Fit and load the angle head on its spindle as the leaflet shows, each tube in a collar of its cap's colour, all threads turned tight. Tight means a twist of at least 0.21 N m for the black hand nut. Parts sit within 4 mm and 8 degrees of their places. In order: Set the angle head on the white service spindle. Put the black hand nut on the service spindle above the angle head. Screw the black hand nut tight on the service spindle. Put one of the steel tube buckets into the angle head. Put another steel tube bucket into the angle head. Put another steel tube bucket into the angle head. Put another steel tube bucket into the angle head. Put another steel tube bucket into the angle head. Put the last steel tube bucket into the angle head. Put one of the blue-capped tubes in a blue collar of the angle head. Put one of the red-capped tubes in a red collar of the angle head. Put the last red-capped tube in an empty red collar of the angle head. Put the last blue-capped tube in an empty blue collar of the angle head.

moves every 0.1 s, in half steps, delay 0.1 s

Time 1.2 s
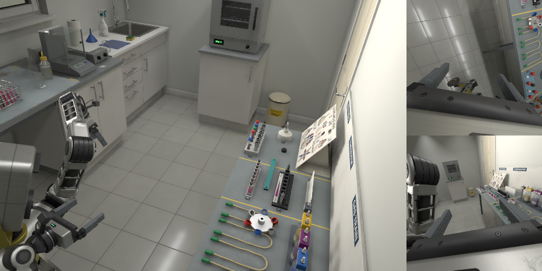C533 R424675424552507585585492449110e405719324 L400692537543590504560476423110e406653470

hold
R500496500 L500496500
R500486500e500486500 L500486500e500486500
R500472500e500472500 L500472500e500470500
R500460500e500460500 L500460500e500460500
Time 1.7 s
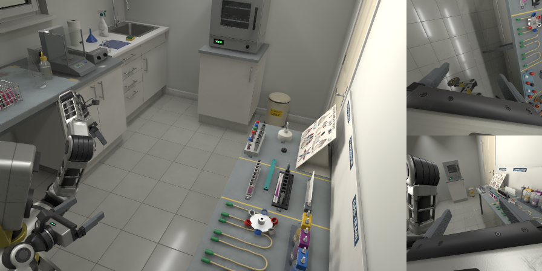C533 R424672424552507585585492449110e405717325 L400689537543590504560476423110e406652470

R500452500e500454502 L500452500e498458500
R500450500e502452502 L500450500e498458500
R500456500e500456500 L500456500e500458500
R500458500e500458500 L500458500e500458500
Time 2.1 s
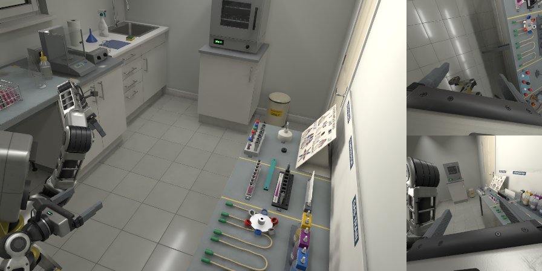C533 R424662424552507585585492449110e406708325 L400679537542590505560476423110e406643470

R500458500e500458500 L500458500e500458500
R500460500e500460500 L500460500e500458500
R500460500e500460500 L500460500e500458500
R500460500e500460500 L500460500e500458500
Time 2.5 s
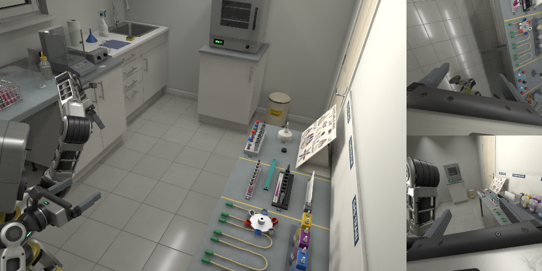C533 R424652424552507585585492449110e406698325 L400669537543590504560476423110e405633470

R500458500e500458500 L500458500e500458500
R500460500e500458500 L500460500e500458500
R500464500e498462498 L500464500e502460500
R500474500e498470496 L500472500e504462500
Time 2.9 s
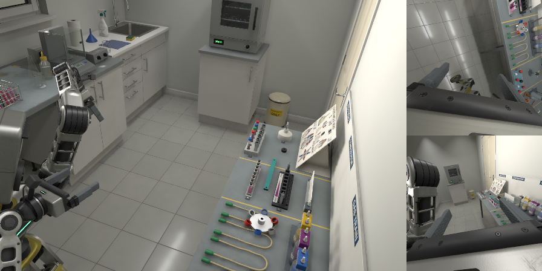C533 R424643424552507585585492449110e406689325 L400660537543590504560476423110e405624470

R500486500 L500484500e502476500
hold
hold
hold
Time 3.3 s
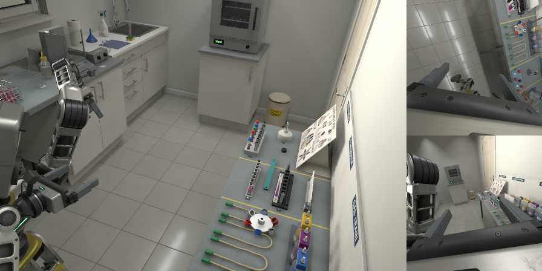C533 R424641424552507585585492449110e405685324 L400658537543590504560476423110e406619470

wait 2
L500500500
L498504500498498502500
L496508500496496506500
L494514500494494512500
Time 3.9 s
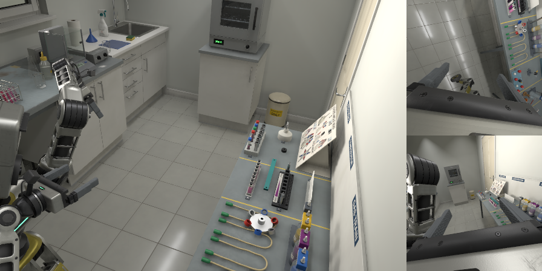C533 R424641424552507585585492449110e405685324 L399658537542591504560476424110e406619470

L490520498492490516500
L486524498489486520500
L482528496487484524500
L478530493487480530500
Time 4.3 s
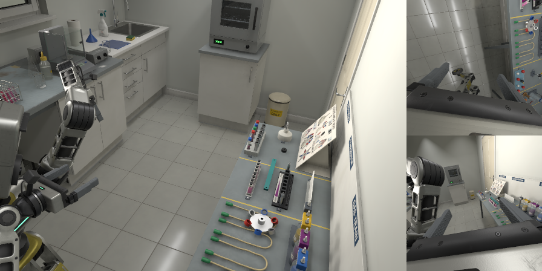C533 R424641424552507585585492449110e405685324 L397663536529596500570479431110e413622472

L472530493485478534500
L466530491485474536500
L460530487483470540500
L454524483483466546500
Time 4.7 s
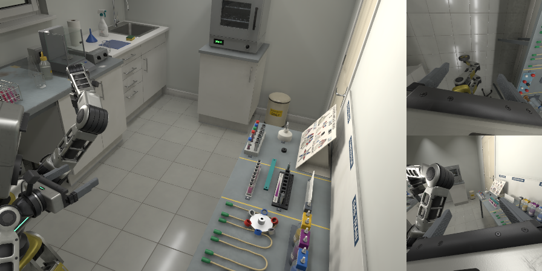C533 R424641424552507585585492449110e405685324 L391669535507600494583490445110e420627475

L451518479485464550500
L449512475487460554500
L445502471486456558500
L445492467488454562500
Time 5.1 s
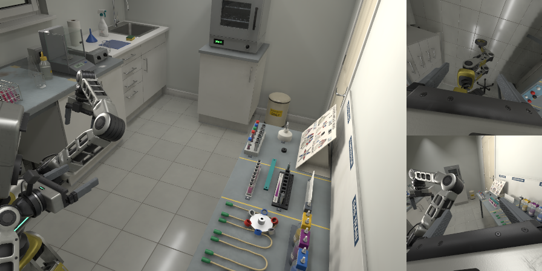C533 R424641424552507585585492449110e405685324 L380673530474594479594519470110e431639482

L447480461490452564500e537568535
L453468455494450568500
L461456451496448572500
L471446447498446574500
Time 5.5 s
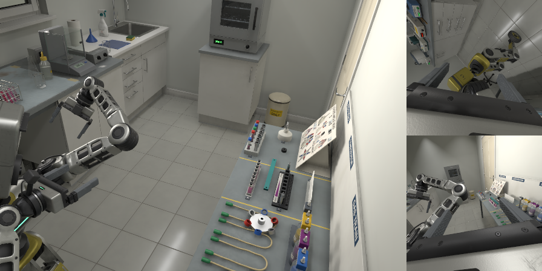C533 R424641424552507585585492449110e405685324 L368668520442567455574567505110e441659493

L485438444500446576500
L502432438500444578500
L518430436502442580500
L536430439504444582500
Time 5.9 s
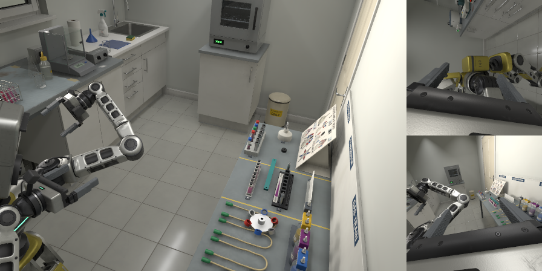C533 R424641424552507585585492449110e405685324 L365655509437535431525594524110e442674502

L554432439504444582500
L572438440506442582500
L585448446506442582500
L599460453506442580500
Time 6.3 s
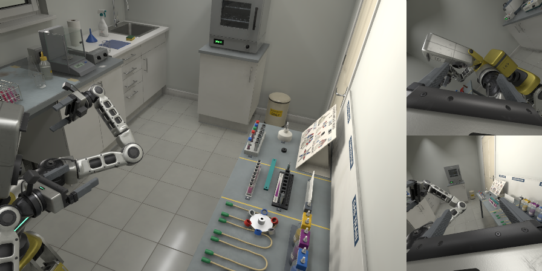C533 R424641424552507585585492449110e405685324 L377641495461504408454586524110e437691515

L611474459506440578500e440546560
L617488465506440576500e434538560
L619502473506440572500e439524552
L620514483506438566500e439510548
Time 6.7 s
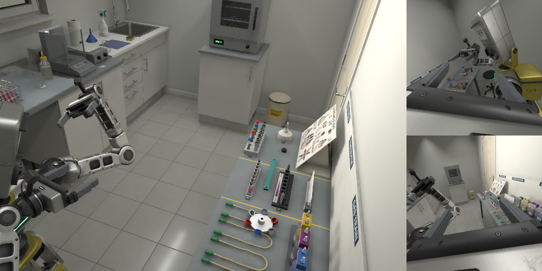C533 R424641424552507585585492449110e405685324 L404634485511500401407535489110e421702530

L618524491508438562500e439498546
L612534499509440556500e439490542
L608542507509440550500e445486537
L602546515509442544500e455480529
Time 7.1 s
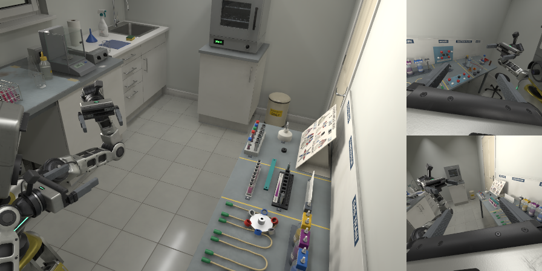C533 R424640424552507585585492449110e405685324 L430641483551521416415494447110e408700540

L598550519507448538500e461482523
L595554523507454532500e470486517
L591560528507458528500e474488513
L585562532505460524500e480494509
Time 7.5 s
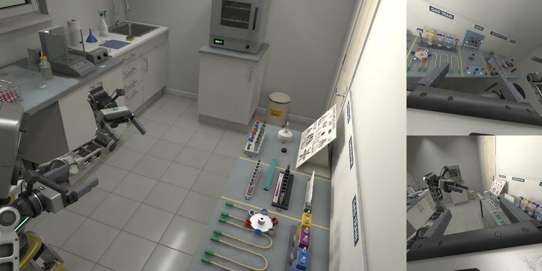C533 R424641424552507585585492449110e405685324 L449651487568540439442478421110e402697543

R500500500 L577564534507462520500e488496506
L569566534510466518500e488492506
L559566534512470516500e488492506
L551562533512472512500e494492502
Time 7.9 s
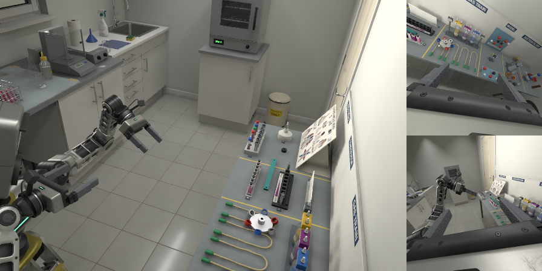C533 R424641424552507585585492449110e405685324 L467665494574555463471476407110e398695545

L545560533512474510500e494490502
L539558531514476510500e494492504
L531552529514480508500e496490502
L525546527512484506500e498492500
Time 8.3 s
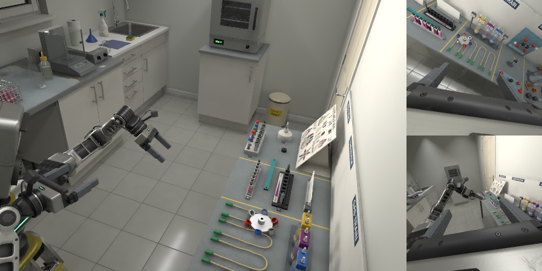C533 R424641424552507585585492449110e405685324 L477679501574565484492484402110e397693545

L521544525512484506500e494494504
L519540523512486504500
L516532518510490504500
L512528516508492504500
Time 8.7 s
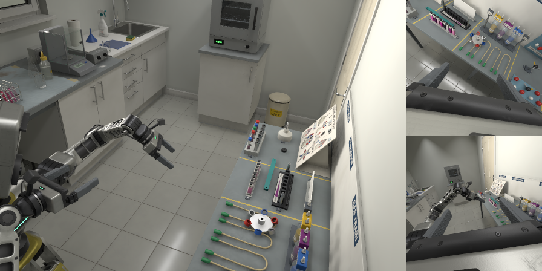C533 R424641424552507585585492449110e405685324 L482689507572569499505493400110e396691546

L510524514508492502500
L508518510506494500500
L504512506504498500500
L502508504502498502500
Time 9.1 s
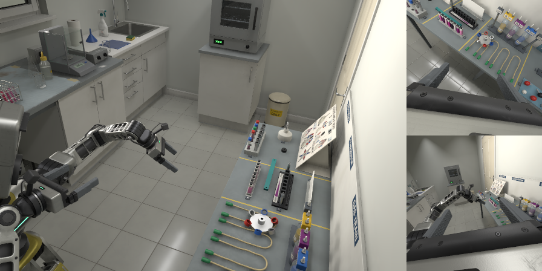C533 R424640424552507585585492449110e405685324 L485694510571570507511499401110e396690546

hold
L500500500500500500500
hold
hold
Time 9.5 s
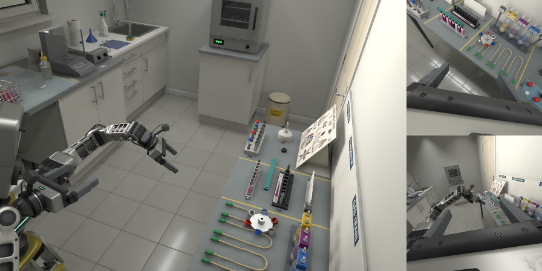C533 R424640424552507585585492449110e405685324 L485695511570571508511500401110e396690546

B500500501
B500500505
B500500513
B500500521
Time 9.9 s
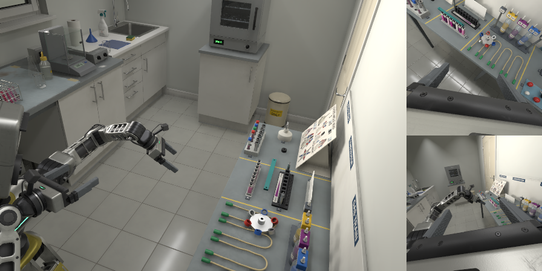C533 R424640425551507586586492450110e406685325 L484695512570571509512500401110e396690546

B500500529
L498500502 B500500536
R500500502 B500500543
B500500550
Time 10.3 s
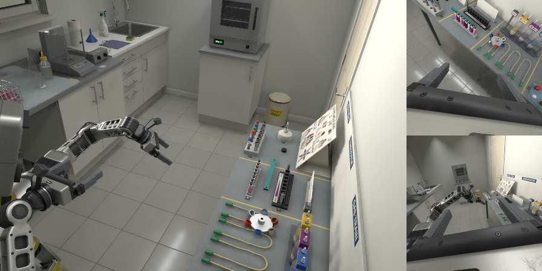C533 R424640432542507590590492458110e414685330 L474695525569571515522500402110e385691550

B500500556
L500500502 B500500561
B500500566
B500500571
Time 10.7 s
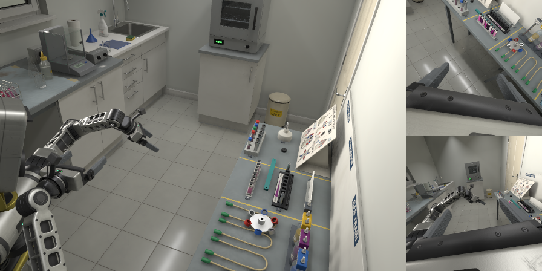C533 R421641446526507596596492475110e429685343 L455695546565571527539500408110e363691554

B500500575
L498500500 B500500578
B500500579
B500500580
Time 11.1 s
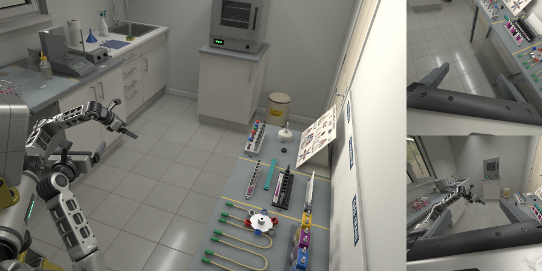C533 R414641463502507600600492498110e446685364 L423695568557571542559500419110e333691554

B500500581
B500500582
B500500580
B500500578
